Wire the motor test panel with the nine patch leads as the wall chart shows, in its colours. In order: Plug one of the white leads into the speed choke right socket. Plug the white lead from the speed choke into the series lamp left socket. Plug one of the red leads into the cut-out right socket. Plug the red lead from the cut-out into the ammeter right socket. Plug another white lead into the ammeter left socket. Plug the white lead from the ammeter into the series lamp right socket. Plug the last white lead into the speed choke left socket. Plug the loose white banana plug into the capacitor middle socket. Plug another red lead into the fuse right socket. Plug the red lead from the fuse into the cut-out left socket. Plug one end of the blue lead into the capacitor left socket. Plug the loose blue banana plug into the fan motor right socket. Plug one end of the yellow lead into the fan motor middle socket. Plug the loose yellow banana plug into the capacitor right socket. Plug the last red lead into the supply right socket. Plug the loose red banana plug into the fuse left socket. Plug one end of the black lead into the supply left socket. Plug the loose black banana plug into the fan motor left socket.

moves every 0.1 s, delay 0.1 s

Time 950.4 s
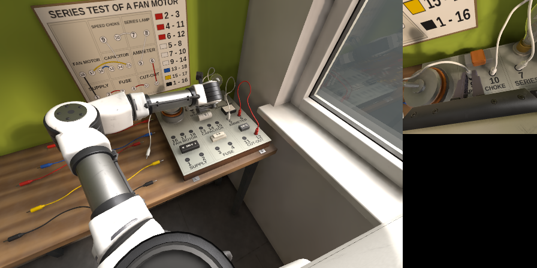C548 R492627406471571564591499542011e437568315

R500505500
hold
hold
R500508500
R500512500
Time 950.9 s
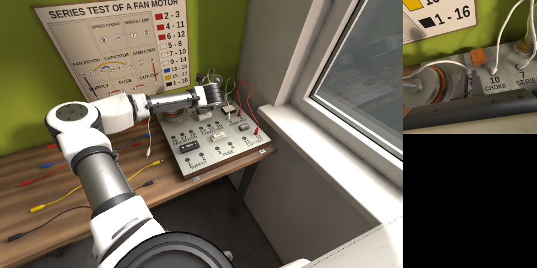C548 R492628406471571564591499542011e437569315

R500515501
R500516501
R499516501
R499512501
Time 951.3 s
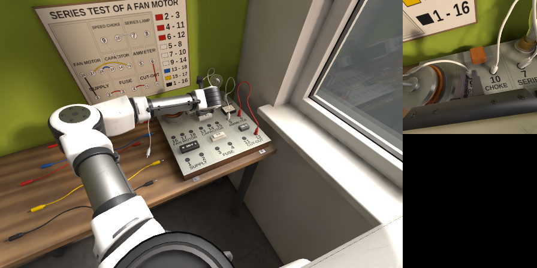C548 R492630407471570565591499542011e437571316

R499506501
R500501501e501495500
R500499500e501495500
hold
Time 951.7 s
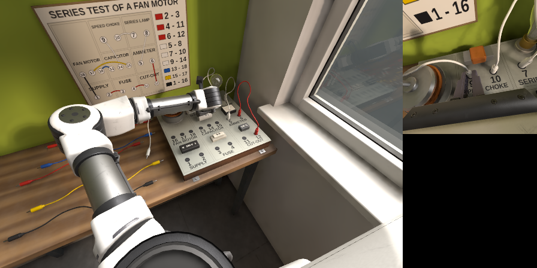C548 R492630406471570565591500542011e437570315

R500499500499500499500
hold
hold
R500499500500500500513
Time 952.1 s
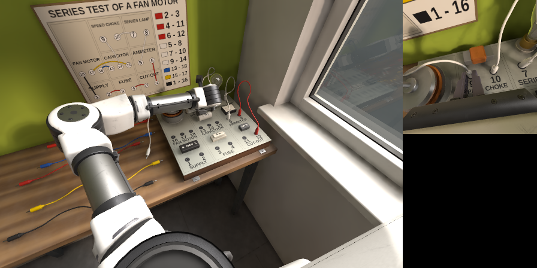C548 R492630406471572564591499542011e437569315

hold
hold
hold
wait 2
R500500499
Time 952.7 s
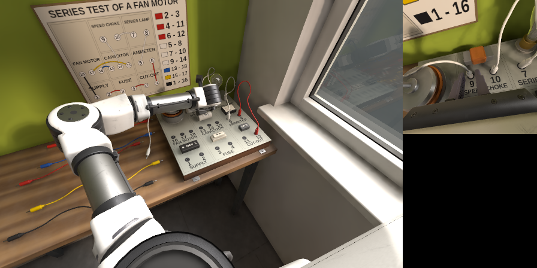C548 R492629406471572564591499542024e437569315

R503493493
R506484486
R509474478
R508468471498501499500e494478490
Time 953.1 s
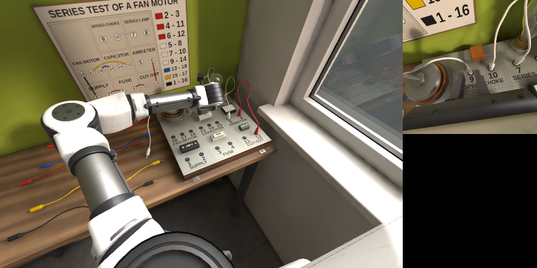C548 R493625402471572564591499542024e436567314

R498467466488505495500
R486470463476510491500
R472478464470512490500
R463485467469513490500
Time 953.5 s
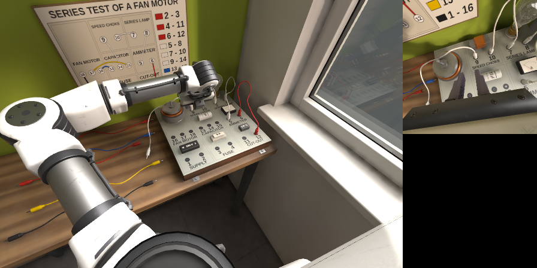C548 R491612387483586548595500532024e429559306

R457493471468513491500e484502480
R454497474467513492500
R453503475467513494500
R454509475467513495500e505501508
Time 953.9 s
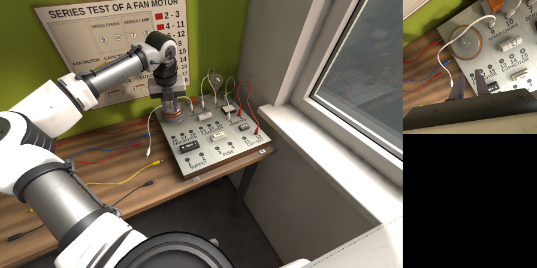C548 R472609375499600505599500514024e422560297

R458520477466513497500e513491514
R464528480467513499500e521488522
R476534487472511501500e526495528
R486534493479509502500e526502529
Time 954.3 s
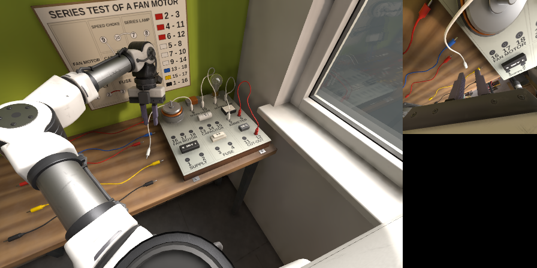C548 R455618366499591459600499494024e426558303

R493529499488505502500e520503521
R496521503e513500512
R498511503e506499505
Re501500501
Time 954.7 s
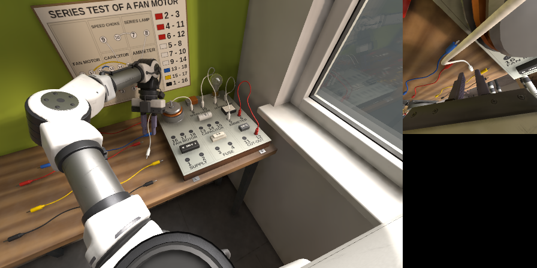C548 R453629366494584446599499488024e435559312

hold
hold
R500503492497498500500
R500507482493496500500
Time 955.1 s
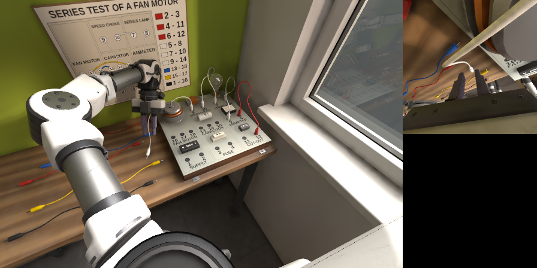C548 R453629366494584446599499489024e435559312

R499513473489494500500e493509496
R498517470488493500500e493509496
R499519477490495500500e496512500
R500518488493496500500e499515503
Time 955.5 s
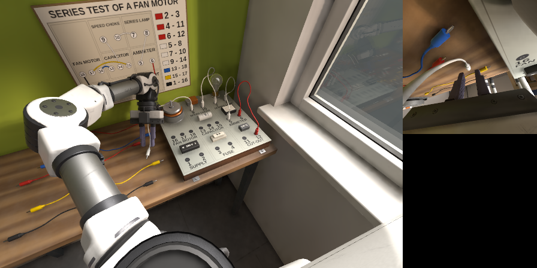C548 R452635355499574433600499497024e433562310

R500516496496498500500
R500513499
R500507500
hold
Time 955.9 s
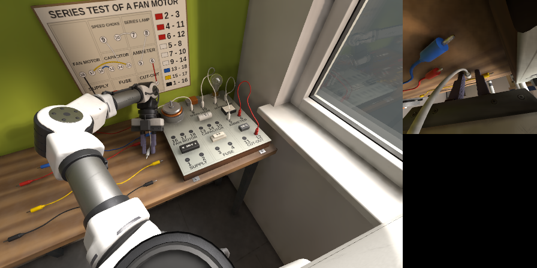C548 R452641353501571429600499500024e432568311

hold
R500503500501500500476
hold
hold
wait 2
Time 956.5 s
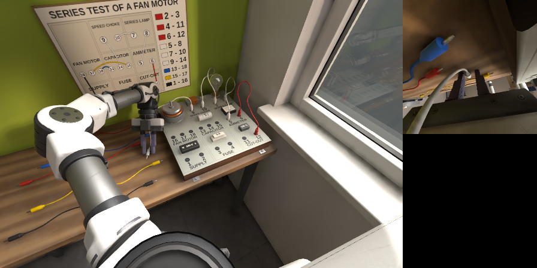C548 R452641353500571430600499500024e432568311

hold
hold
hold
hold
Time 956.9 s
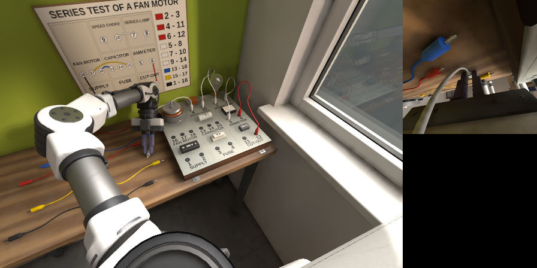C548 R452641353500571430600500500011e432567311

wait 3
R504493498
R507483497502499499500
R512474502509493500500
R519471509517487501500e489469480
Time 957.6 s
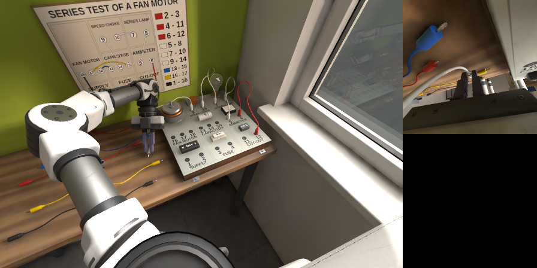C548 R454637352502573432600499501011e431565310

R527471516522482503500e491463477
R533473520525480505500e492466476
R537476521525480507500e491479479
R538479522525480508500e490493484
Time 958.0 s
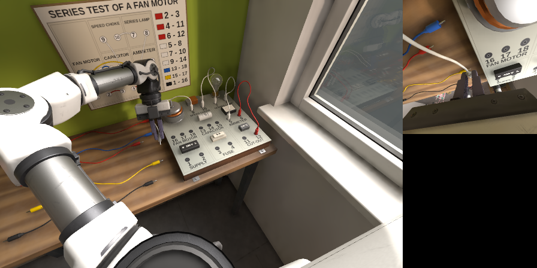C548 R466624359511592462596500527011e427551300

R539480522525480510500e493502492
R540481522524480512500e500503501
R540481521522479514500e509503513
R540481521521479515500e519500524
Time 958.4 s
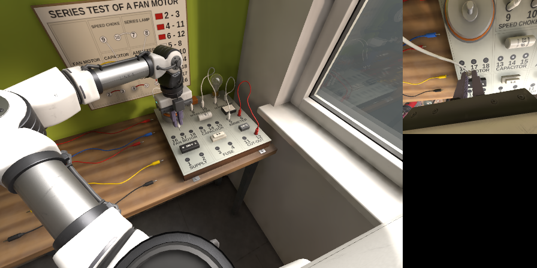C548 R485615369499600502582500558011e427550299

R541484522521479517500e531496533
R542489522519479519500e545494541
R541500522517480521500
R537510520516480521500
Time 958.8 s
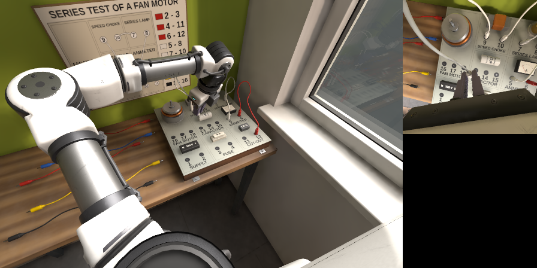C548 R501610377472593523563500577011e438548311

R525521513513483519500
R513528507509487515500
R504527503505492508500e524511514
R501521500
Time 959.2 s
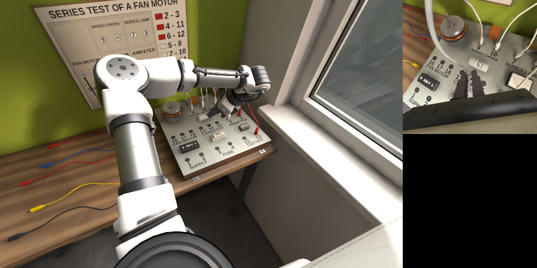C548 R510620382444578528544499590011e463550326

R499511499
hold
R500500500
hold
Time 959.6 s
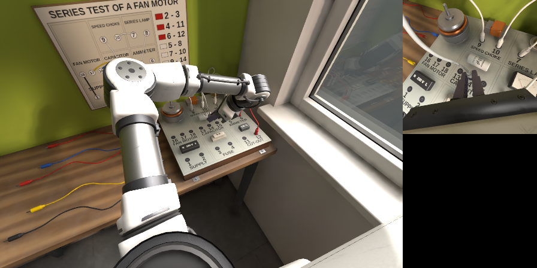C548 R510624382444578528543499590011e465552327

hold
hold
R500504500
R499508499499500501500
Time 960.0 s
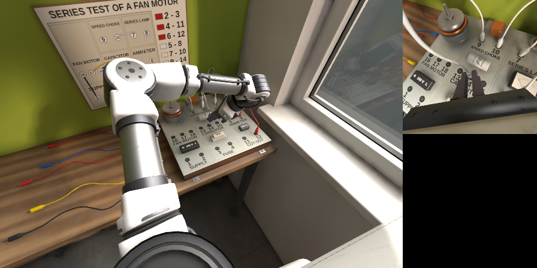C548 R510624382444578528543499590011e465552327

R499508499
R500506500
R500506500
R500507500
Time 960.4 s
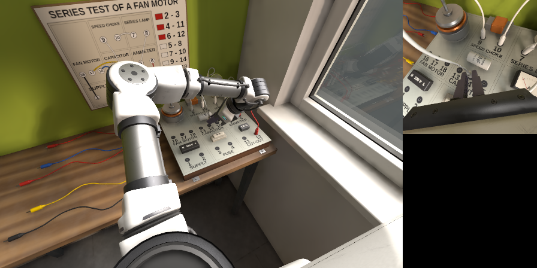C548 R510627382443578527543500590011e465554328

hold
hold
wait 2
R500506501
R500511501
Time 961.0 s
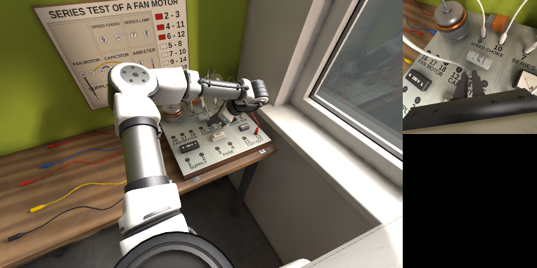C548 R510628382443577527543500590011e465555328

R500513501
R500515501e502505502
R500512501
R500511501
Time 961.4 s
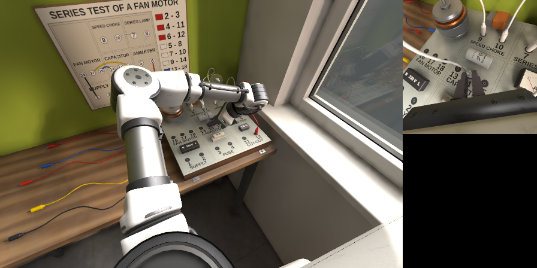C548 R510631382442576528543500590011e466557330

R500505501
R500500501
R500499501
hold
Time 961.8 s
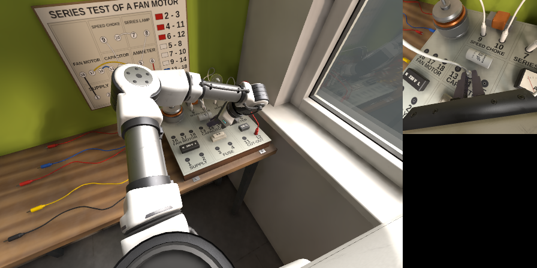C548 R510631382442577527543500590011e466556329

hold
hold
R500499501500500500513
hold
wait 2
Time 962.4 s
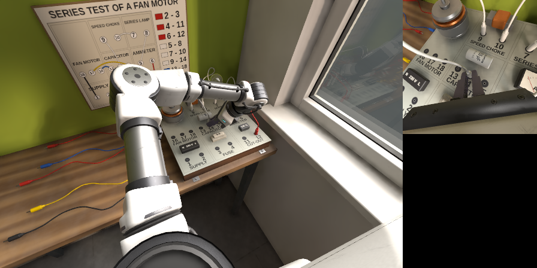C548 R510631382443577527543501590011e466556329

hold
hold
R502497499
R507490496
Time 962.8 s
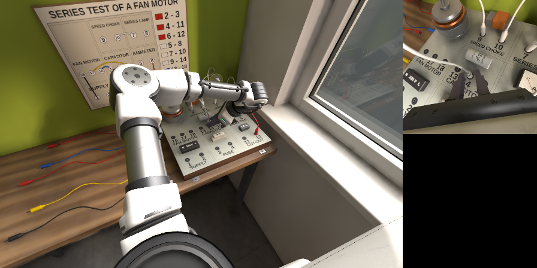C548 R510630382443577527543500590024e466556329

R513480494
R515465493e507481496
R515453492499498497500e505475493
R515444491496493489500e497476490
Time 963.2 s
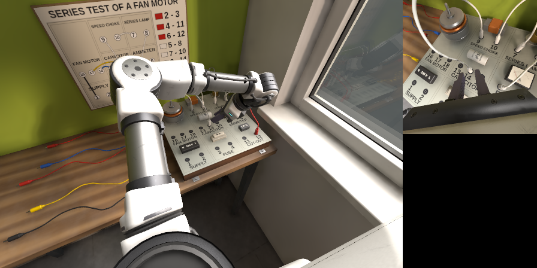C548 R516616379444579526542500591024e468548327

R507442490494488483500e486481488
R487449486493485480500e469486482
R468465484494485480500e453493475
R452489485495486479500e440507470
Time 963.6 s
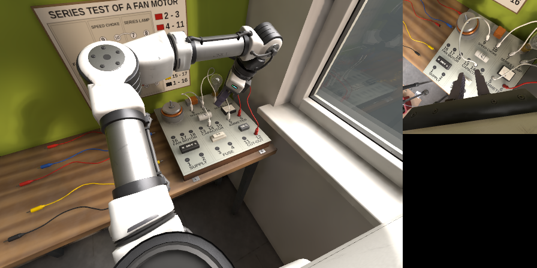C548 R514596374461592511526499596024e461543322

R443508488496486479500e434519465
R440519490497486479500e436527461
R442522490498486480500e442532458
R443522489499486480500e448537455
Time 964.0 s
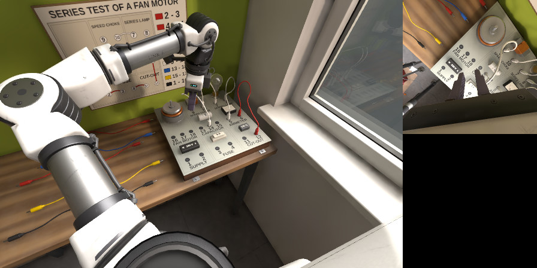C548 R491599369490600501506500600024e435549308

R443522490500486480500e454538451
R443522490502486480500e461538449
R444522491503486480500e467541447
R444522491504486480500e475544450
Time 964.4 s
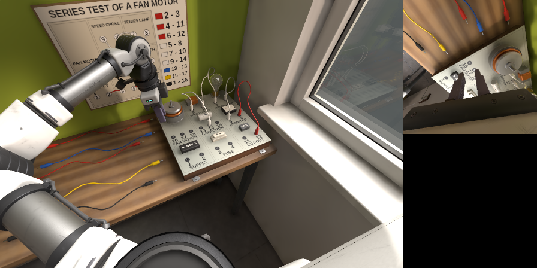C548 R466608365520598503485500599024e414565287

R444523490505486480500
R444524490506486481500e488545453
R447524491506487482500e494540458
R455525492506489485500e499536467
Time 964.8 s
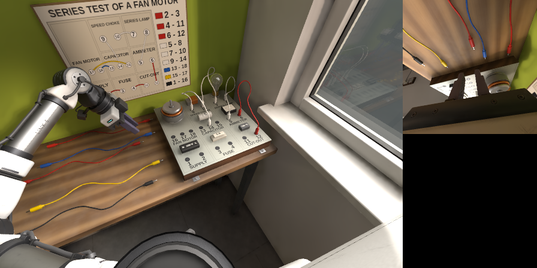C548 R442618362546587517464500593024e406585265

R465524494505492489500e502532476
R478521497503495494500e502519487
R490516499
R497509500
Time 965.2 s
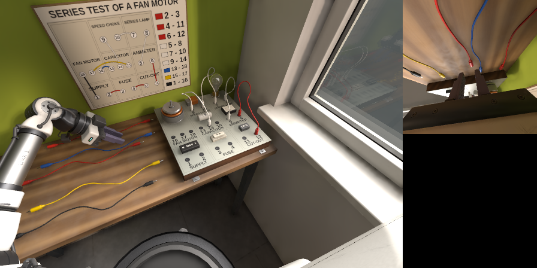C548 R429628360556578528455501589024e406598255

hold
hold
R507502504502501497500
R514506508504501494500
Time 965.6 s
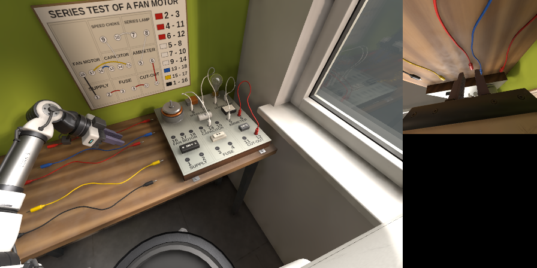C548 R428629360556578528455500589024e406599254

R520513512505501490500
R522516514506501489500
R516518511505501491500
R508517505503500494500
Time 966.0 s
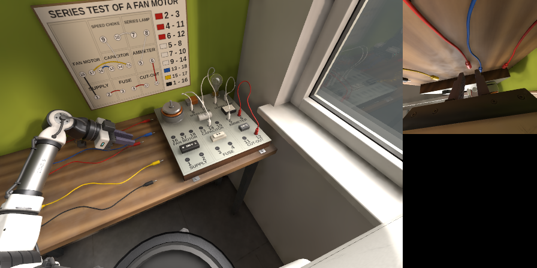C548 R437635365567567532457500590024e409608256

R503515502502500497500
R500512500501500499500
R500507500
hold
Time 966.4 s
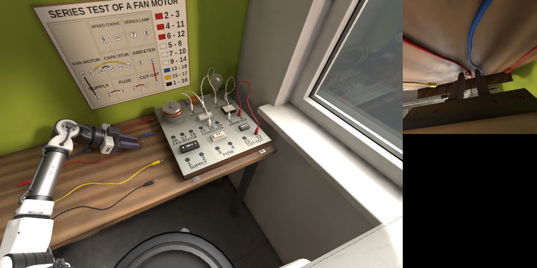C548 R438641365570563534457500590024e411614257

R500502500
hold
R500502500499500500476
hold
R500502500500500501500
Re499497498
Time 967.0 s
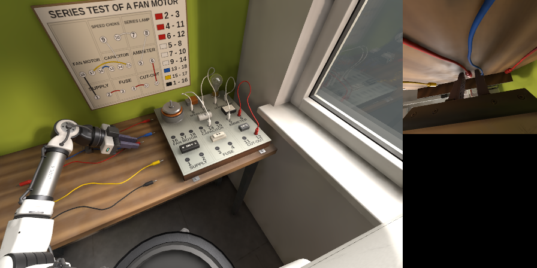C548 R438641366570563533457500590017e411614257

hold
hold
hold
hold
R501492500499501501500
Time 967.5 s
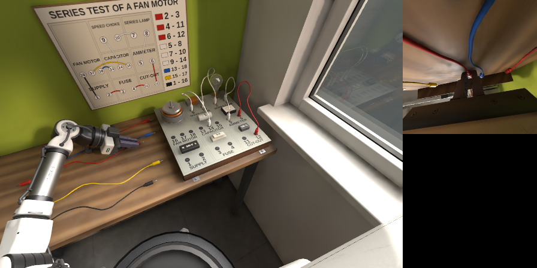C548 R438641365570563534457500590011e411614256

R505481500499503503500
R516472499497510509500
R529470498494518515500
R541472497494524520500e494450538
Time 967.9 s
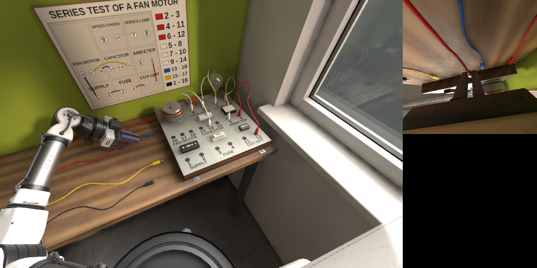C548 R443632365566571524466499594011e410608259

R547476497495526523500
R551479496498527525500
R553481496500528525500
R553483496502527524500
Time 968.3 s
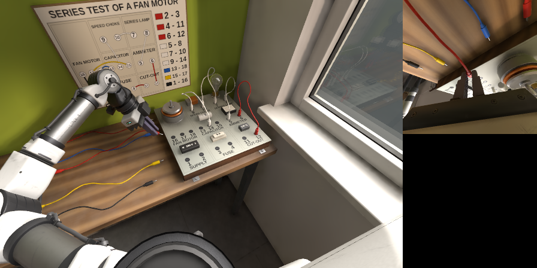C548 R463622363541591499505499600011e409588277

R553483496505527524500e522459543
R553483496508527523500e526457540
R553483496510527522500
R553483497512527521500
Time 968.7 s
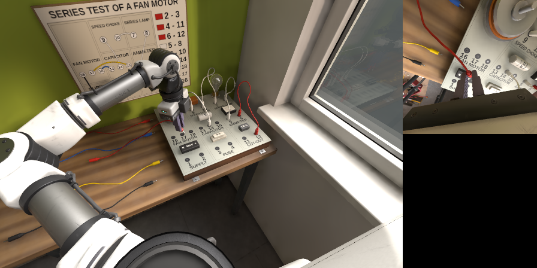C548 R486615361506600498545499589011e419570295

R553483497515527520500
R554486496517527518500e538468529
R554490496518528516500e540471526
R553500497519528514500e538478523
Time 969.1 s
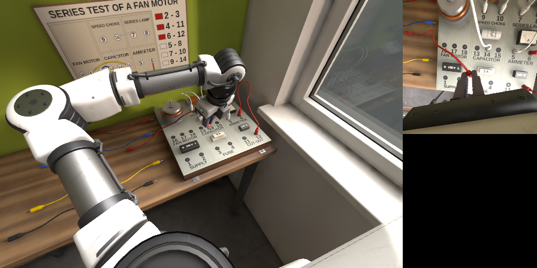C548 R509608359481595525577499564011e434556309

R550511497521527512500e536489522
R535524498519523509500e526500517
R519531498516519506500e513506510
R507529499509511503500e504509506
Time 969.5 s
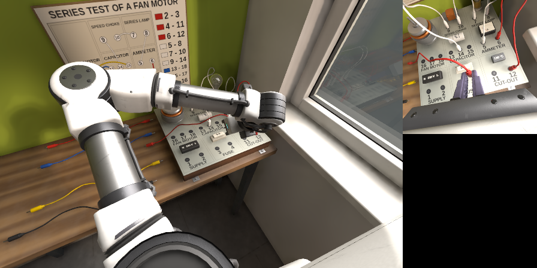C548 R527615358481580558595500531011e449550319

R502522499e502510505
R500512500
hold
R500500500
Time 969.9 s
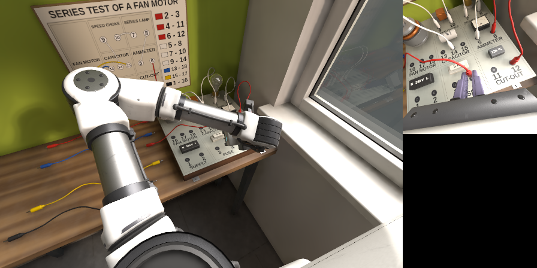C548 R528623357484576563597500525011e450553321

hold
R500501500
R501505499
R501508497
R501508498
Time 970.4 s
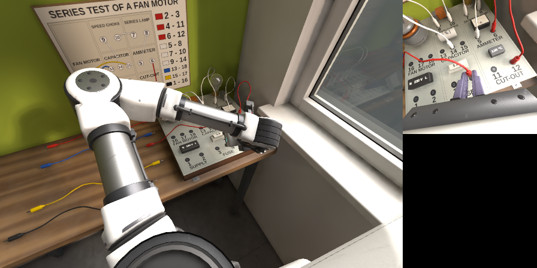C548 R529624357484576563597500525011e451554321

R500506499
R500506500499500499500
R500507500
R500505500500500500500
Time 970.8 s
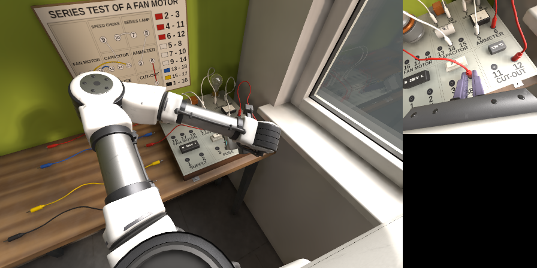C548 R529627357484577562597499525011e451556322

hold
hold
R500506500
R500511500
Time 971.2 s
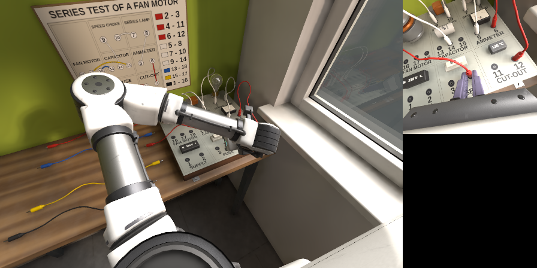C548 R529628357484576563597499525011e451557322

R500514500e501503502
R500515500e502504502
hold
hold
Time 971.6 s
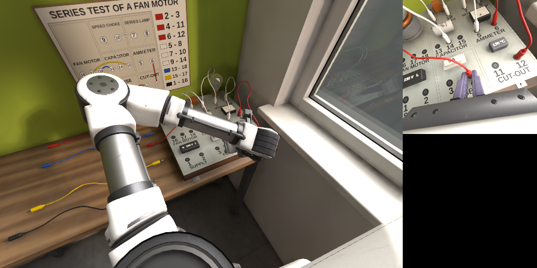C548 R529630357484575564597499526011e452558324

R500504500
R500498500
R500497500
hold
